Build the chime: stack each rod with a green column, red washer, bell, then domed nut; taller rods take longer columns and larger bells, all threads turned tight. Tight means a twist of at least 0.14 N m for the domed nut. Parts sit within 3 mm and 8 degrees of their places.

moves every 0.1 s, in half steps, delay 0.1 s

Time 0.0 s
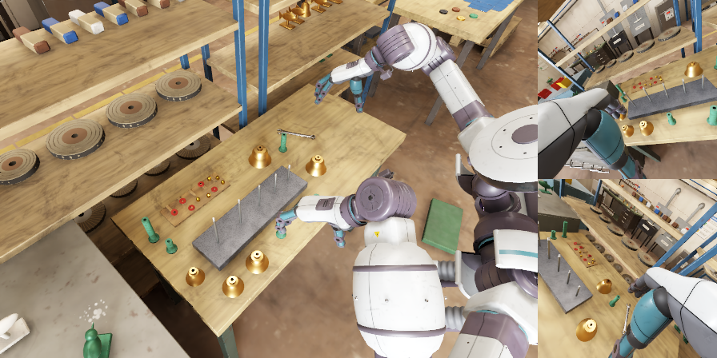C551 R566675477500600499407501535119t521486652i530630654m506630655e667667540 L532679353500600499594500465119t521514652i530370654m506370654e568673239

hold
R500496500 L500496500
R502486500e488506499 L502486500e490506508
R502472500e480504498 L502472498e485502513
R500462500e482494498 L500462498e485494513
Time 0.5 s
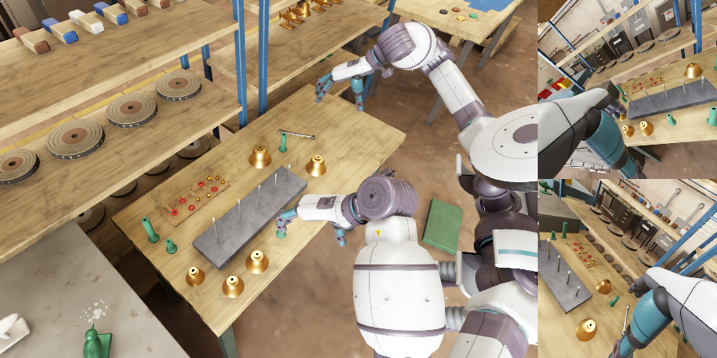C551 R566672477500600499406500535119t521486652i530630654m506630655e666667540 L532677353500600500594500465119t521514652i530370654m506370654e567673240

R500452498e480482496 L500452500e484484517
R502446498e481478494 L502448500500500500500e485482521
R500448500e487472495 L500448500e488476516
R500456500500500500500e491472494 L500456500e493474515
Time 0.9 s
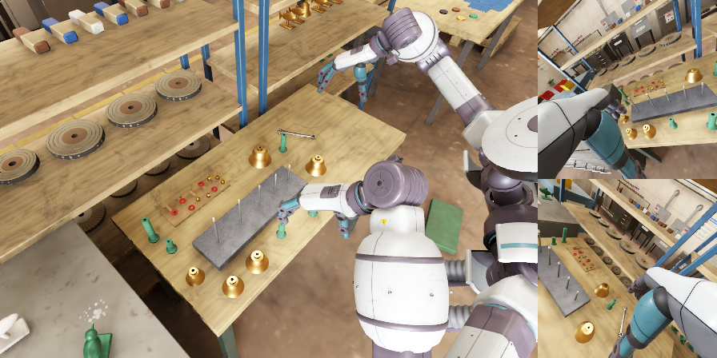C551 R566662477500600499406500535119t521486652i530630654m506630655e662664539 L532667352500600500594500465119t521514652i530370654m506370654e564671243

R500458500e495470495 L500458500e495472511
R500454500e493466494 L500454500e495468513
R500452500e495464495 L500454500e495468511
R500456500502500500500e495464495 L500456500500500502500e496470509
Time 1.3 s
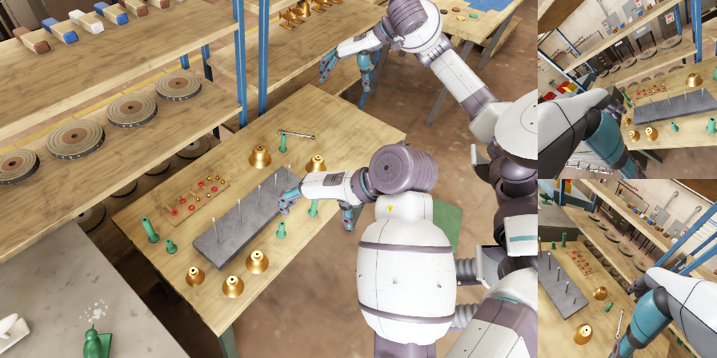C551 R566652477500600499406500535119t521486652i530630654m506630655e660658538 L532657353500600500594500465119t521514652i530370654m506370654e562665246

R500458500e495466497 L498458500e496470509
R498464500e497472497 L500464500e498472510
R498458500e495468495 L500458500e495472511
R500456500e497464495 L500456502e495468511
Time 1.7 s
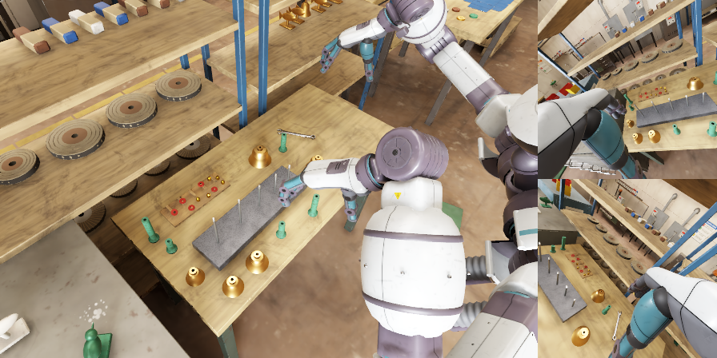C551 R566643477500600500406500535119t521486652i530630654m506630655e659651537 L532648352499600500594501465119t521514652i530370654m506370654e561658247

R500454500e497464495 L500456500e495468511
R500466500e499472496 L500466500e498474510
R500466500e499472496 L500466500e498476510
R498470500e503470497 L498468502e500476508
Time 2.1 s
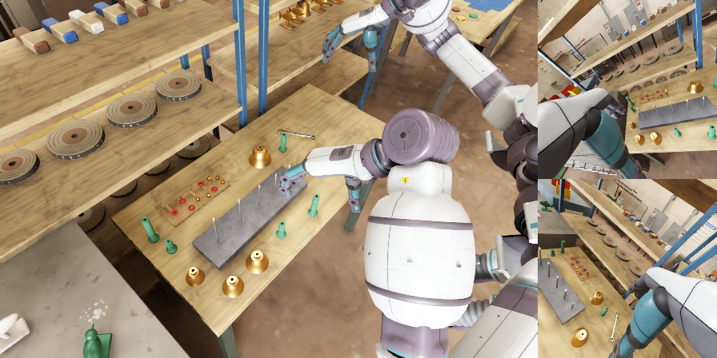C551 R566635477500600500406500535119t521486652i530630654m506630655e658644536 L532640352499600500594501465119t521514652i530370654m506370654e561652249

R498478502498500500500e503478497 L498478500498500498500e498484508
R498494502e498494498 L498494500e496500509
Re496504499 Le494512509
hold
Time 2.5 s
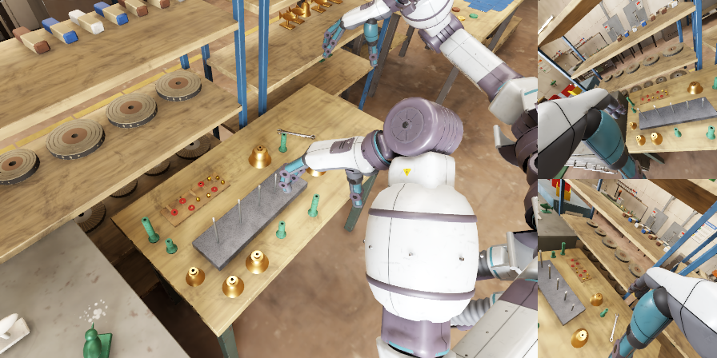C551 R566632477500600499406501535119t521486652i530630654m506630655e659640535 L532636352500600499594499465119t521514652i530370654m506370654e560649251

hold
hold
hold
B502502500
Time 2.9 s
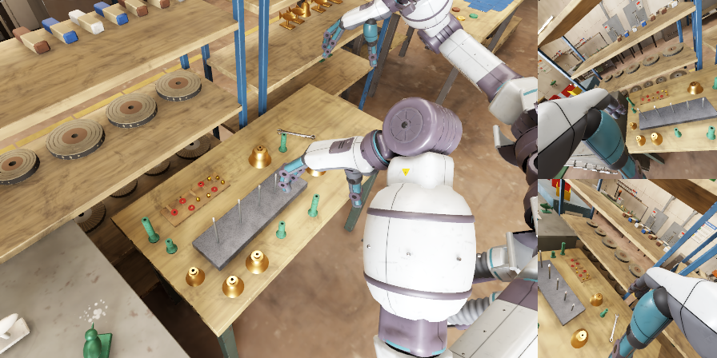C551 R565631477500600499406500535119t521486652i530630654m506630655e658640535 L532636353500600499594500465119t521514652i530370654m506370654e560650252

B505507500
B510514500
B515520501
B520526501
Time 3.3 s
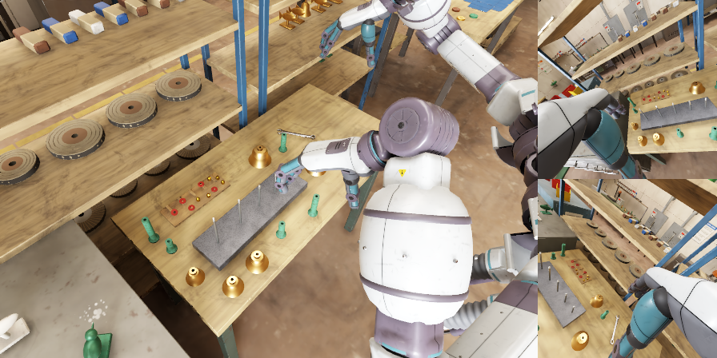C551 R562631475500600499406500535119t521486652i530630654m506630655e656640533 L529636351500600499594500465119t521514652i530370654m506370654e557650250

B523531501
B525534501
B526535501
B527535501
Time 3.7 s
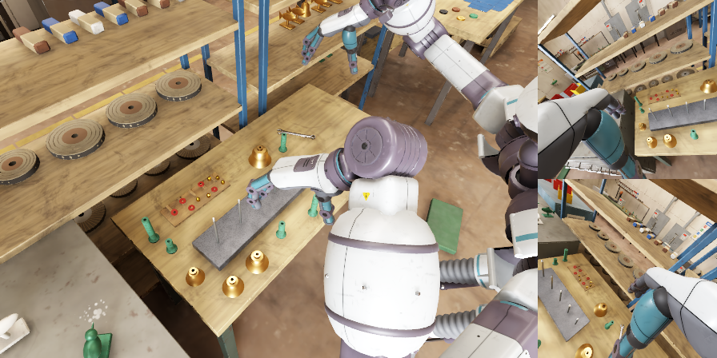C551 R547631465500600499406500535119t521486652i530630654m506630655e642640525 L514636341500600499594500465119t521514652i530370654m506370654e544650241

B526535501
B524533501
B522530501
B519525501
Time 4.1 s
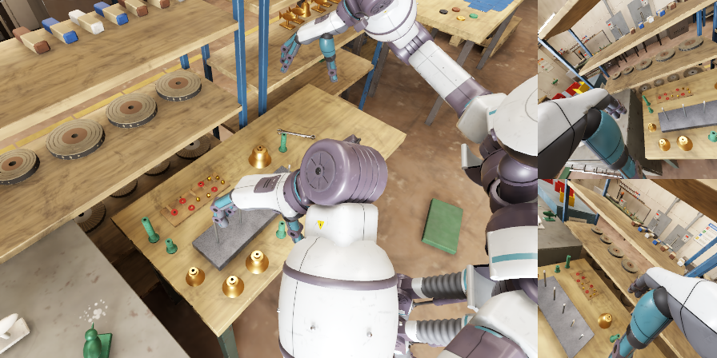C551 R531631455500600499406501535119t521486652i530630654m506630655e626640515 L499636330500600499594499466119t521514652i530370654m506370654e529650231

R503498503500500500500 B515520500
B510513500
B505507500
hold
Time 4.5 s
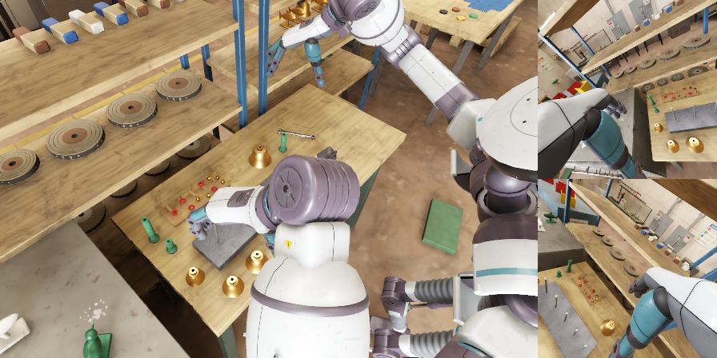C551 R523631449501600500406501535119t521486652i530630654m506630655e616640509 L490637325500600499594499466119t521514652i530370654m506370654e520650225

hold
hold
hold
hold
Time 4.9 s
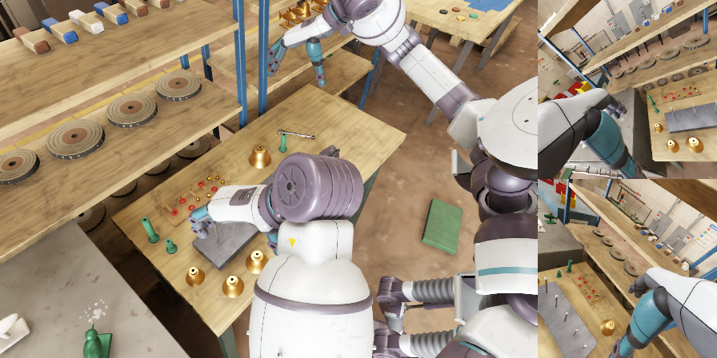C551 R524631450500600499406500535119t521486652i530630654m506630655e616640509 L491636325500600499594500466119t521514652i530370654m506370654e520650225

hold
hold
R502500500
hold
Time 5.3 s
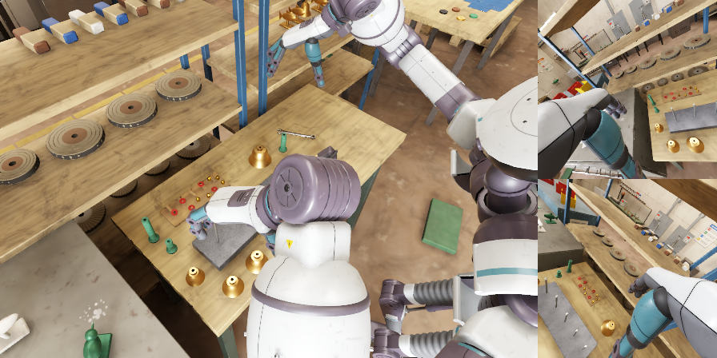C551 R523631450500600499406501535119t521486652i530630654m506630655e616640509 L491636325500600499594500466119t521514652i530370654m506370654e520650225

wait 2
Ri501500500
Ri502500500m501500500
Ri503500500m502500500
Rm503500500
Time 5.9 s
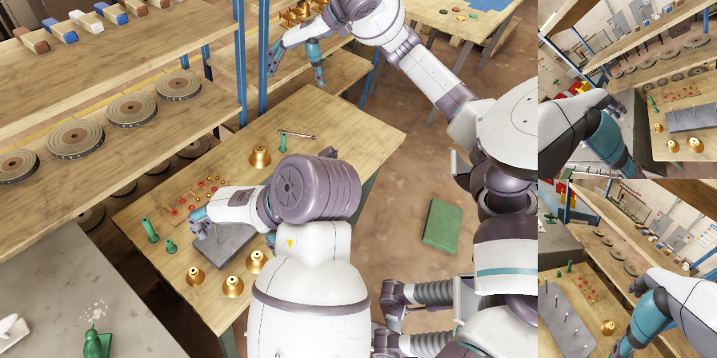C551 R523631450500600499406501535119t521486652i532629654m507630655e616640509 L491636325500600499594500466119t521514652i530370654m506370654e520650225

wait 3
Ri501500500
R500502500t500502501i501495501m500498500
R501508504t500505501i500492501m500494500e510496502
R500518510500502500500t500508501i500490500m500491500e523496507
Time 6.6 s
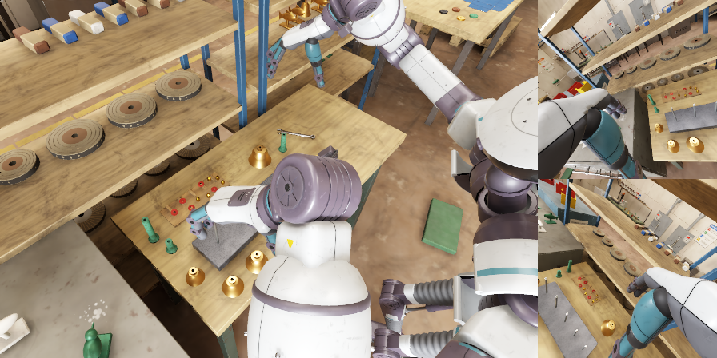C551 R523632450500600499406501535119t521487652i534626654m509629654e616640509 L491636325500600499594500466119t521514652i530370654m506370654e520650225

R500536520500504500500t500510501i500490500m500490500e537498510
R500552529500504500500t500512501i500490500m500490500e546512514
R500570537500506500500i500490500m500489500e550528515
R499582543500506500500i500489500m500489500e552534514
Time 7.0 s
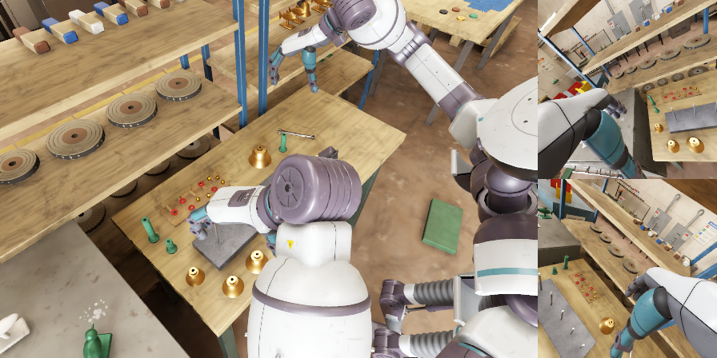C551 R524640454501600500407501537094t522501656i534613655m509617654e623640511 L491636325500600499594500466119t521514652i530370654m506370654e520650224

R498586545500508502500t500501498i500489500m500489500
R500588547500508502500t500504499i500489500m500489500
R500586545500508500500t500508499i500489500m500489500
R499584543500508500500t500510500i500489500m500489500
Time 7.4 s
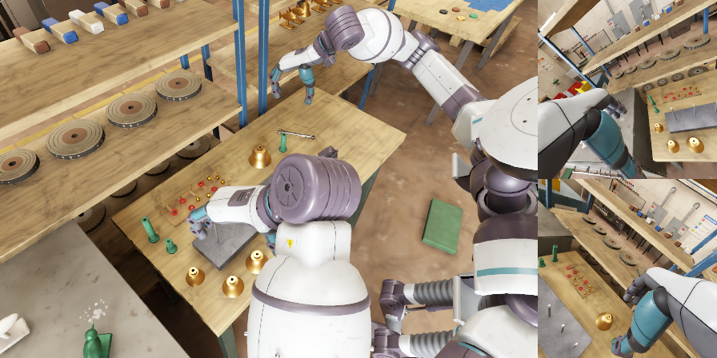C551 R523659464500600500409501542075t522505653i533599655m509603655e634647513 L491636325500600499594500466119t521514652i530370654m506370654e520650225

R498578538500506500500t500511500i500495500m500489500
R498566536500506502500t500511500i500495500m500495500e533528501
R499554531500506502500t500511500i500497500m500495500
R502550527t500511500
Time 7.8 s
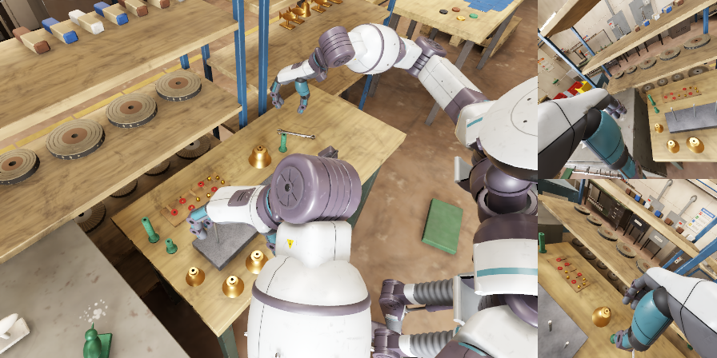C551 R523674472501600499412501547052t522518653i533590655m509592655e642653514 L491636325500600499594500466119t521514652i530370654m506370654e520650225

R500558529502504500500t500503500i500497500m500496500
R500570535502506500500t501514498i499491499m500491498
R499580541500508500500t500501500i501500500m501500500
R498586545500508500500t500503500i500500499m500499500
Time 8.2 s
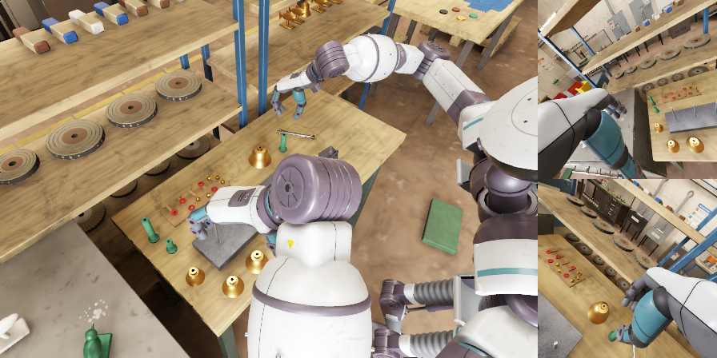C551 R523687479501600500413500550034t522530653i533584654m509584654e647657514 L491636325500600499594500466119t521514652i530370654m506370654e520650224

R498588547500508500500t499497501i501505501m500504501
R498586547500508502500
R499584543500508502500
R499578539502506500500e515508499
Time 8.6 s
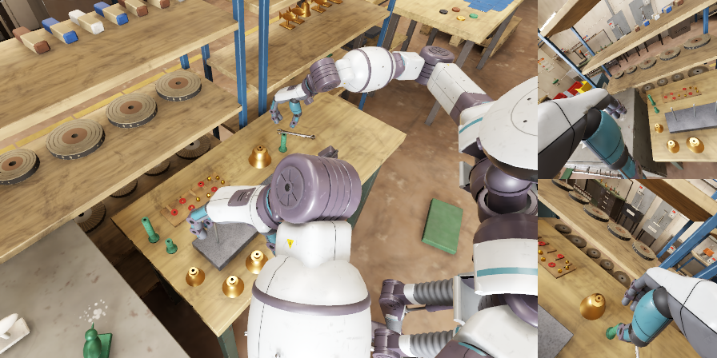C551 R523706489501600499416501555039t522528653i534588655m509588654e653661514 L491636325500600499594500466119t521514652i530370654m506370654e520650225

R499564533502506500500
R498550526
R500534518500504502500
R500518510
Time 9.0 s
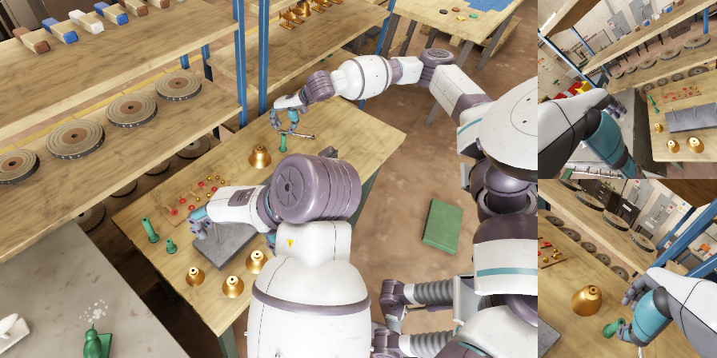C551 R523719495501600500419501558040t521528653i534588655m509588654e655663513 L491636325500600499594500466119t521514652i530370654m506370654e519650225

R501506504
hold
R500502500
hold
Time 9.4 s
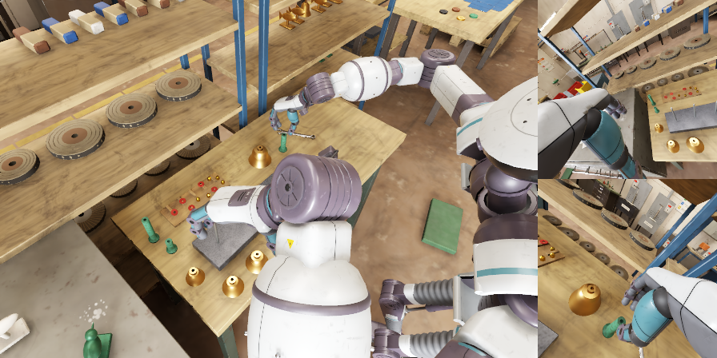C551 R523720496500600500419500559040t521528653i534588655m509588654e656663513 L491636325500600499594500466119t521514652i530370654m506370654e519650225

hold
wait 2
R502510500t500504500i500496500m500498500
R502524500500500498500t500507500i500493500m500495500
R504542501i500493499
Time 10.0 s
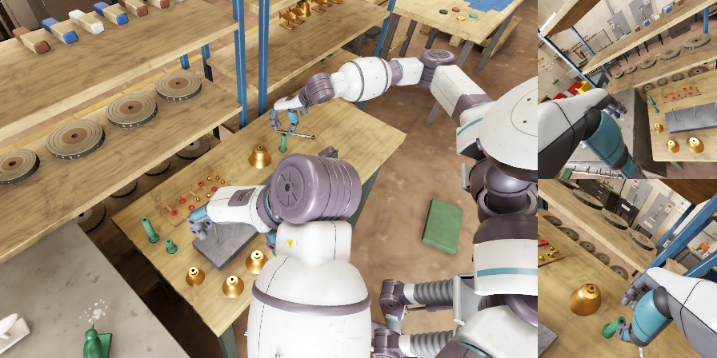C551 R523721496500600500419500559039t521529653i534588655m509588654e656664513 L491636325500600499594500466119t521514652i530370654m506370654e519650225

R504550501t500505500i500493499m500495500
R504544501t500504500i500494500m500495500
R502530500t500504500m500495500
R500512500t500504500i500495500m500495500
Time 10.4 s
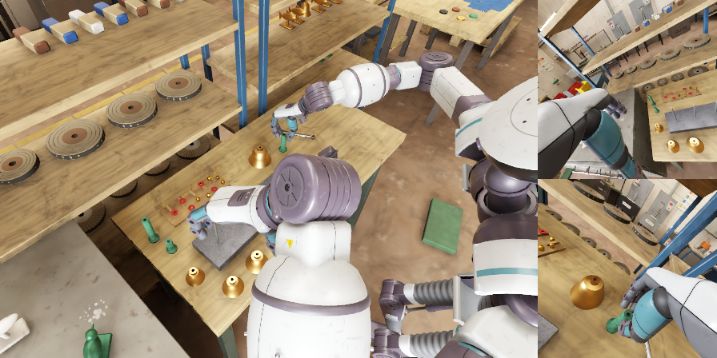C551 R524730497501600500419501559024t522536653i534579655m509581654e656666513 L491636325500600499594500466119t521514652i530370654m506370654e519650225

Rt500505500i500494500m500495500
Rt499500500i500494500m500495500
Rt500499500i499494500m500495500
Rt500503499i499498499m500500499
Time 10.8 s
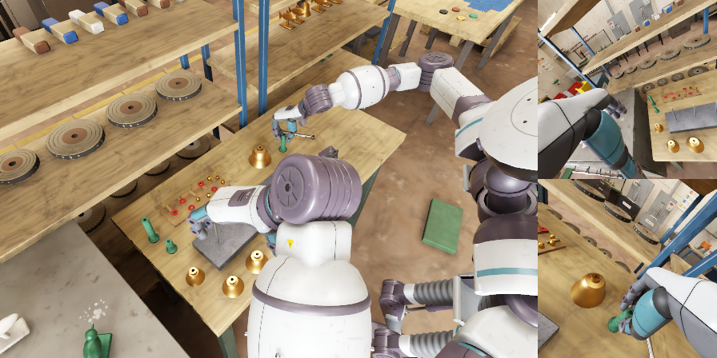C551 R524732496501600500419501559015t521539654i534573655m509575655e656667513 L491636325500600499594500466119t521514652i530370654m506370654e519650225

R500502500t501511497i499497498m500498498
Rt502518495i499495497m500496497
Rt502520494i498491497m500492497
hold
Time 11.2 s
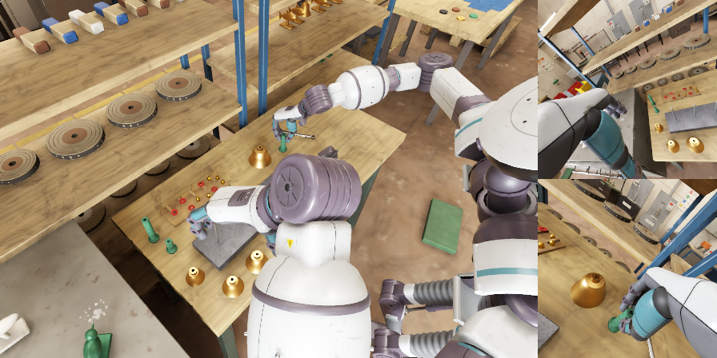C551 R524732496501600500419501559012t522540653i534572654m509574654e656667513 L491636325500600499594500466119t521514652i530370654m506370654e519650225

Rm499492497
R500498500
R500490500
R498476498
R495452487
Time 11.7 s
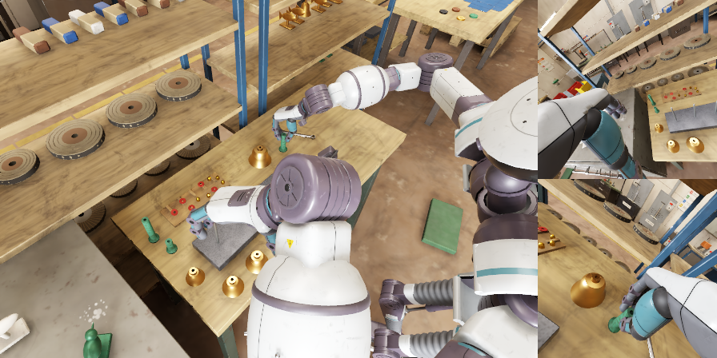C551 R524732496501600500419501559011t521541653i534571655m508574654e656666513 L491636325500600499594500466119t521514652i530370654m506370654e519650225

R492434472502498500500
R485428447502496500500
R479432428500494500500
R473440412500494500500e439502497
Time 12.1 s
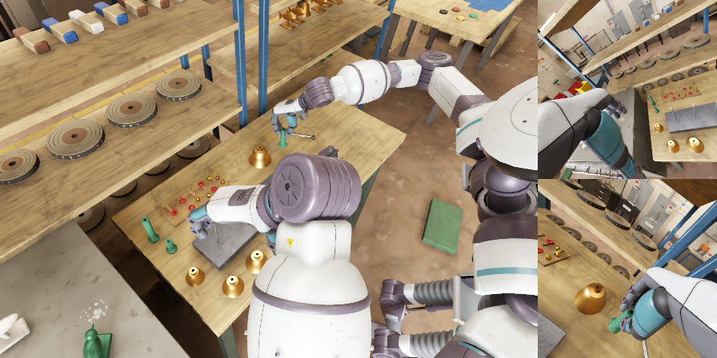C551 R522720491501600501418500558011t522542653i534571655m508574654e653665513 L491636325500600499594500466119t521514652i530370654m506370654e519650225

R472450406500494498500e430504494
R471454403500492498500e426506494
R471456403498492500500
R471456403500494500500
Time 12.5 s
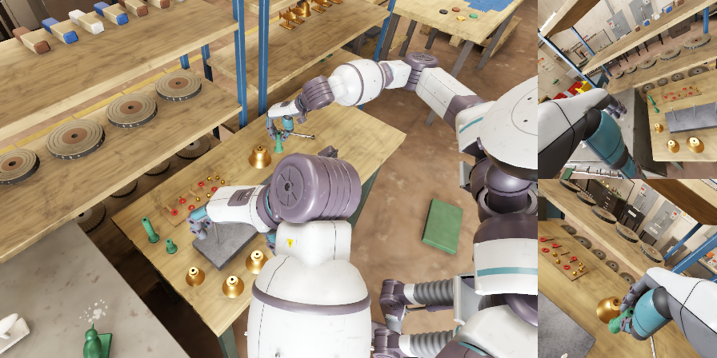C551 R516709471501600501416500554011t522542653i534571655m508575654e640666512 L491636325500600499594499466119t521514652i530370654m506370654e520650225

R471454403500494500500
R471456403500492500500
R472456404500492498500
R473456402500492498500
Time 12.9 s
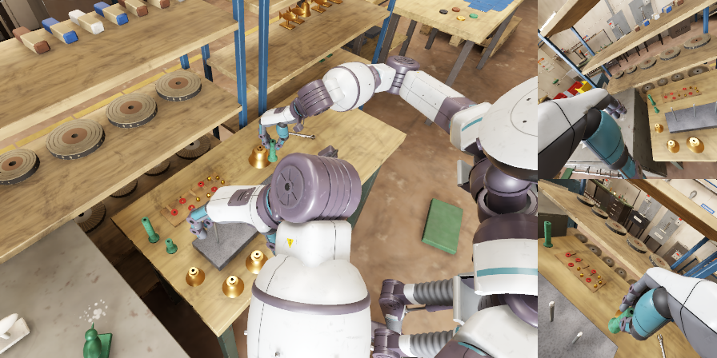C551 R510700451500600501413500549011t522542653i534571655m508575654e622668508 L491636325500600499594500466119t521514652i530370654m506370654e519650225

R471456403500494500500t501516495
R472462406500494500500
R473470410500494500500
R478488425498494500500
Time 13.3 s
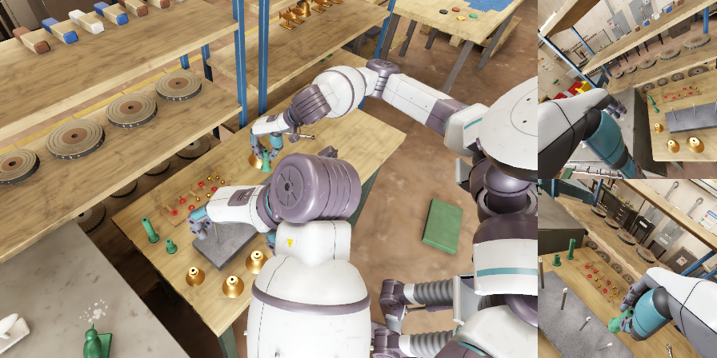C551 R503691431501600501411500545011t521542653i533571655m508575654e602667501 L491636325500600499594500466119t521514652i530370654m506370654e519650225

R482504443498496500500
R491514469
R497514487500498502500
R500510498
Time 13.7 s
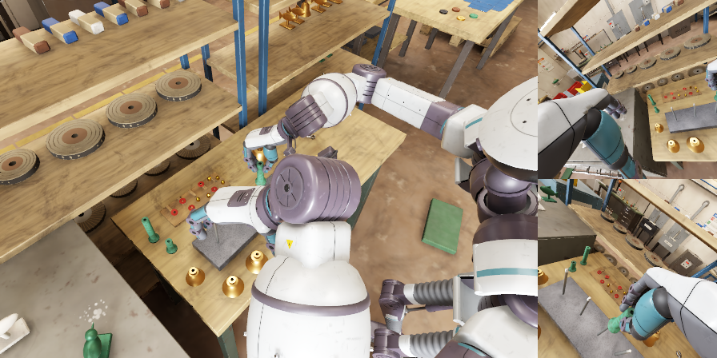C551 R499691418501600500410501543011t521542653i533571655m508575654e591668495 L491636325500600499594500466119t521514652i530370654m506370654e519650225

hold
R500500500
hold
hold
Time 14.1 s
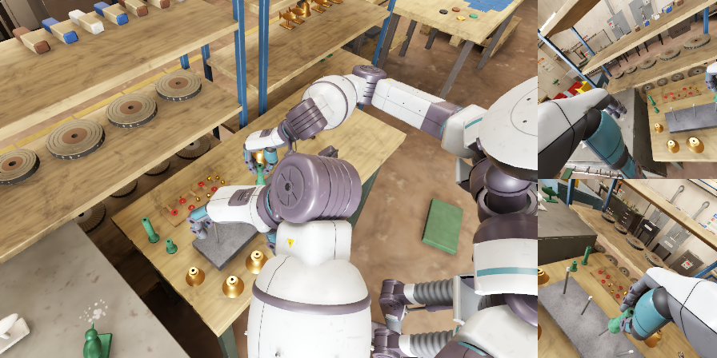C551 R499693418500600500409500542011t521542653i533571655m508575654e591669495 L491636325500600499594500466119t521514652i530370654m506370654e519650225

hold
hold
R498500500
R496504499
R495506497
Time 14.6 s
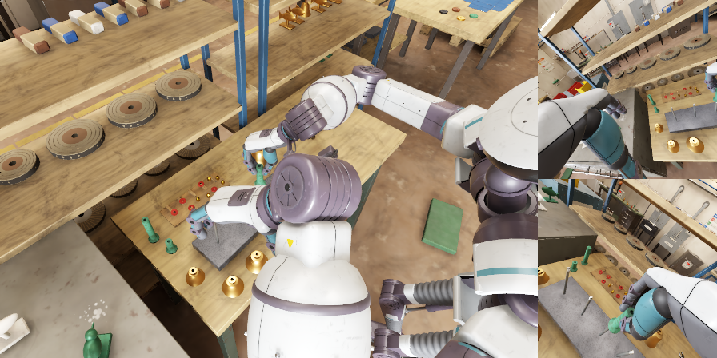C551 R499693418500600500409500542011t521542653i533571655m508575654e591669495 L491636325500600499594500466119t521514652i530370654m506370654e519650225

R497506497
R500504500
R502506500
R502508500
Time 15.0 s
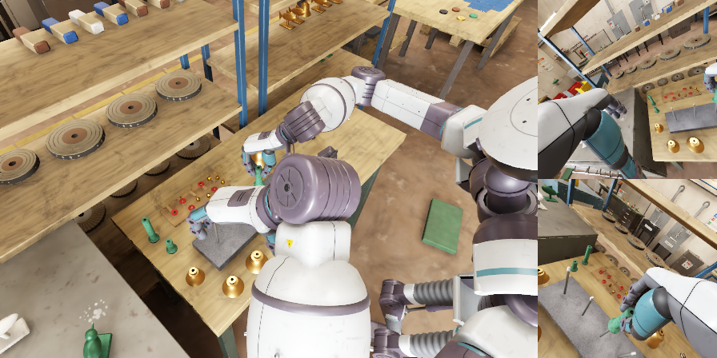C551 R498695418500600500409500542011t521542653i533571655m508575654e591669495 L491636325500600499594500466119t521514652i530370654m506370654e519650225

R500510500
R500510500
R500510500
hold
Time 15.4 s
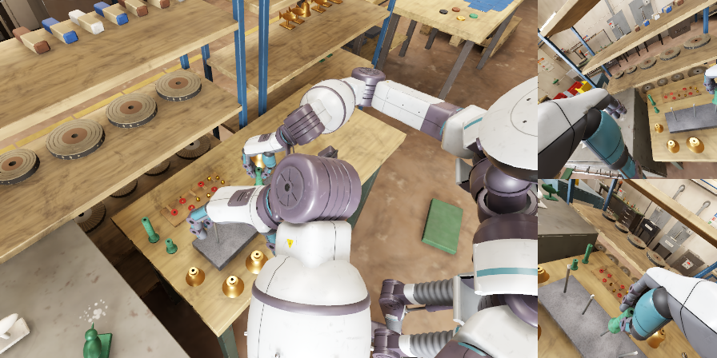C551 R499697418501600500409500542011t521542653i533571655m508575654e591671495 L491636325500600499594500466119t521514652i530370654m506370654e519650225

hold
hold
hold
R500504500
R500510500
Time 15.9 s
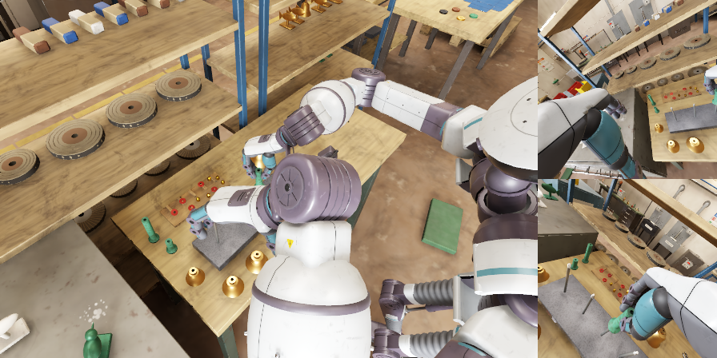C551 R499698418501600500409500542011t521542653i533571655m508575654e592671495 L491636325500600499594500466119t521514652i530370654m506370654e519650225

R500524498
R500536498
R502552498502500502500
R502562498
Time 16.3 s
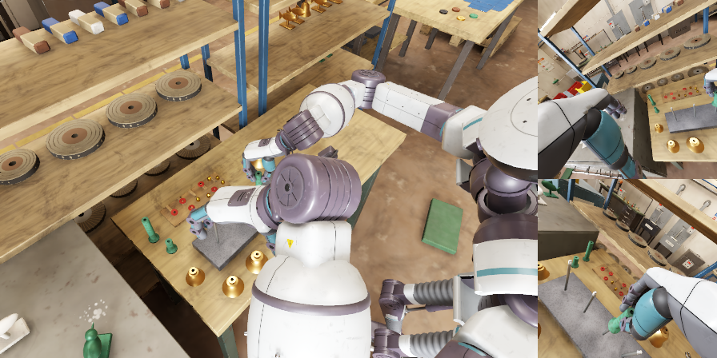C551 R498703417501600500409500542011t521542653i533571655m508575654e592673495 L491636325500600499594500466119t521514652i530370654m506370654e519650225

R502566498502500502500t500516495i499492497m500491496
R500566500502500502500
R500556500
R500544500
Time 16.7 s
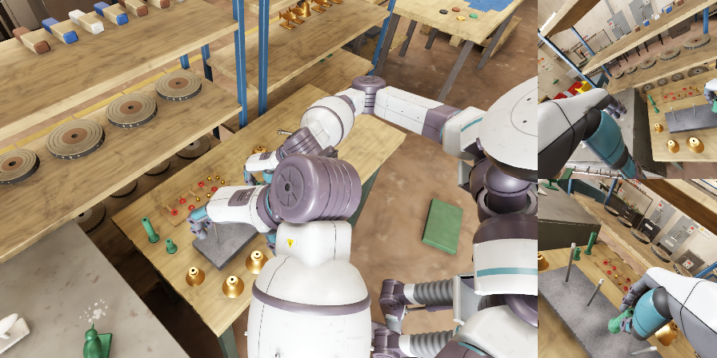C551 R499717417499600502409498542010t520541653i534569654m509574654e595680494 L491636325500600499594500466119t521514652i530370654m506370654e519650225

R500528500
R500518500
R500508500
hold
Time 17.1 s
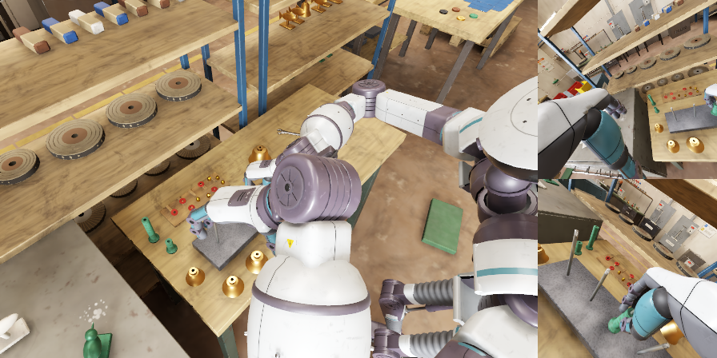C551 R499724417499600502409498542010t520541653i534569654m509575654e597683494 L491636325500600499594500466119t521514652i530370654m506370654e519650225

hold
R500500500t501513497i499496499m500493497
Rt500504499i500499500m500498499
Rt500499500i500501500m500501500
R498498500
R500488500t500499500
R500474500i500501500m500501500
